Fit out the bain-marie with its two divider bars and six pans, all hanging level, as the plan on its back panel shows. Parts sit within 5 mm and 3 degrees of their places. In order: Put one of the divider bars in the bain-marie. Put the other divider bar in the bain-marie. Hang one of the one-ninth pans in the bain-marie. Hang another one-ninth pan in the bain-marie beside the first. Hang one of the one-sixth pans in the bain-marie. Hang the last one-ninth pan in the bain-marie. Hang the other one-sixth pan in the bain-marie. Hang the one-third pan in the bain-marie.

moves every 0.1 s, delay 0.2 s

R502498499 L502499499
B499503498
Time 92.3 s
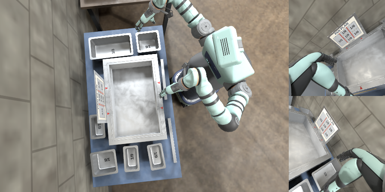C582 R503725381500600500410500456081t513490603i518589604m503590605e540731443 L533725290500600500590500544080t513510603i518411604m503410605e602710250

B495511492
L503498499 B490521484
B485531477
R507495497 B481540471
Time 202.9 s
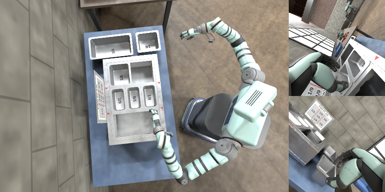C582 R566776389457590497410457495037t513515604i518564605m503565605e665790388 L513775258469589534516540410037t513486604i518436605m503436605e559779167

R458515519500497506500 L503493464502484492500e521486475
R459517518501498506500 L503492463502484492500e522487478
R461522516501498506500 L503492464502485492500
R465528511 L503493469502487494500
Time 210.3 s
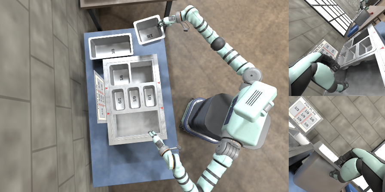C582 R526766402447585493416447490000t512531604i519543605m503545605e624777378 L515770230475593528560538430037t513486604i518436605m503436605e579768146

B501495504
Rt506517494i499490496m500494496 B504486512
B507475522
B510466530
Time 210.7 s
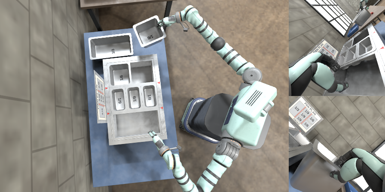C582 R526766401447585493416447489001t511531604i517543605m503546606e624777379 L515771229475593528561538430037t513486604i518436605m503436605e579768146

B513457536
B515450542
B517445548
B519441552
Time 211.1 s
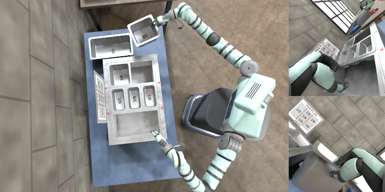C582 R515766404448585489417447482001t511531604i518543605m503546605e615777389 L519770232473593526567538436037t513486604i518436605m503436605e590768154

B520438555
B521437556
R502498501 B520437555
B519439553
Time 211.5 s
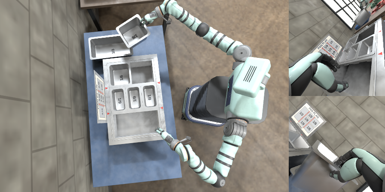C582 R496766405450585481421447469000t511531604i518543605m503546605e596776406 L527770235469593521576538447037t513486604i518436605m503436605e609768170

B518443550
B516449545
B514456539
Rt507517493i499489495 B511463532
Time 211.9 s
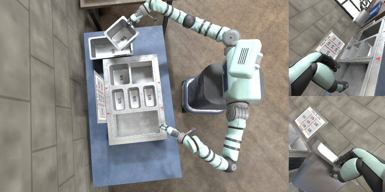C582 R475766403454584473427447457000t511531604i518543605m503546605e574777421 L534770241466593516583538460037t513486604i518436605m503436605e626768189

B508472524
B505482516
B502491507
hold
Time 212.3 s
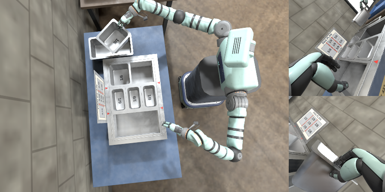C582 R463766401457585468432447450000t512531604i519543605m503546605e560777428 L537770245465593512587537468037t513486604i518436605m503436605e634768203

hold
hold
hold
hold
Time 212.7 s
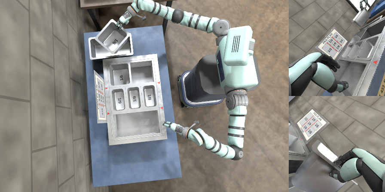C582 R462766400457585468433447449000t512531604i519543605m503546605e558777429 L538770245464593512588538470037t513486604i518436605m503436605e635768205

hold
hold
hold
R507498495499496501500
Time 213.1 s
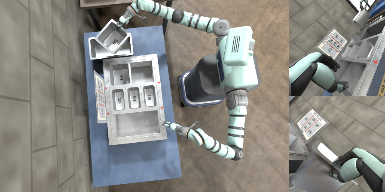C582 R461766400458585468433447449000t512531604i519543605m503546605e558777429 L538770245464593512588538470037t513486604i518436605m503436605e635768205

R511499489497492502500
R514500484496488502500
R517501481496485502500
R519501479496484502500
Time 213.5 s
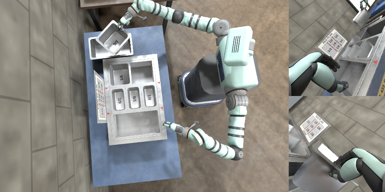C582 R464766397459584464436445446000t513531604i519543605m503545605e558778429 L538770245464593512588538470037t513486604i518436605m503436605e635768205

R520501478496483502500
R520501477495483502500
R520501477495483502500
R520501477495483502500
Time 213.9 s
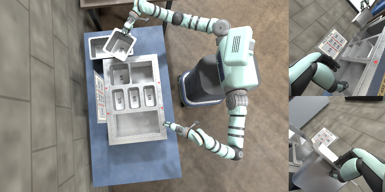C582 R471768387467581451452441435000t513531604i519543605m503545605e558781426 L538770245464593512588538470037t513486604i518436605m503436605e635768205

R520501477495482502500
R519501477495482502500
R519501477495483502500
R520501477495483502500
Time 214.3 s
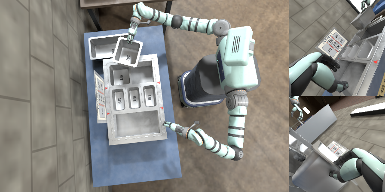C582 R480769377479576439471435429000t513531604i519543605m503545605e558784422 L538770245464593512588538470037t513486604i518436605m503436605e635768205

R519501477495483501500
R519501478495483501500t506517493i497488494
R518501480496485502500
R515500483497487502500
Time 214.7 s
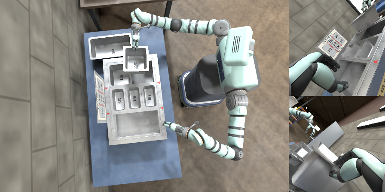C582 R488770366494572431491430429000t513531604i519543605m503545605e556785416 L538770245464593512588538470037t513486604i518436605m503436605e635768205

R511500487497490501500i502489495m501496498
R507499493497495500500
hold
Rt502517493i499487494m500498499
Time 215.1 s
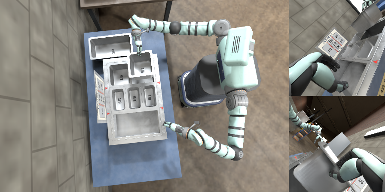C582 R494771358506569428507427431000t514531604i515543605m503544604e554784411 L538770245464593512588538470037t513486604i518436605m503436605e635768205

hold
hold
hold
R502501501496499503500
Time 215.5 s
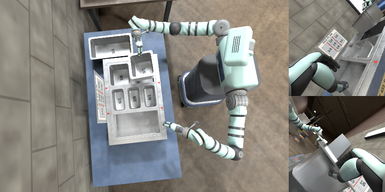C582 R495771357507568427507427432000t515531604i514544604m503544605e554784410 L538770245464593512588538470037t513486604i518436605m503436605e635768205

R502506502492499506500t501517494
R502512503492499506500
R502516506494499505500
R501517510
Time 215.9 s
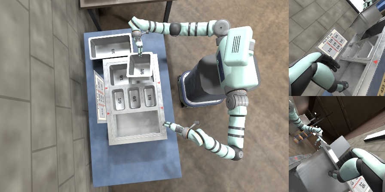C582 R494773357505565424511424436000t515531604i514544604m503543604e555786410 L538771245464593512588538470037t513486604i518436605m503436605e635768205

R501516511499500501500
R501511505505501500500t500517493
R502507497510501499500
R503506492514501498500
